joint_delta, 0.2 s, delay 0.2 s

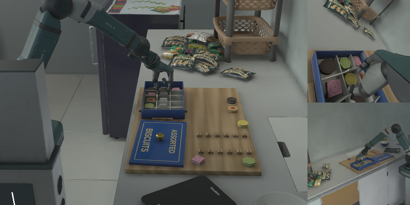R joints 57 20 109 14 -2, 375 -466 56, -2 -1 -100, 56 -83 0, 22, tips 15 21 124, 16 74 125, 6 43 71. Torso joints 535. Base. Camera -1228 -470 783, 90 3 -44, 2 -100 -1

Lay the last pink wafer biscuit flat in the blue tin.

R500493496510500502t500498500i500501500m500500503 B500500500
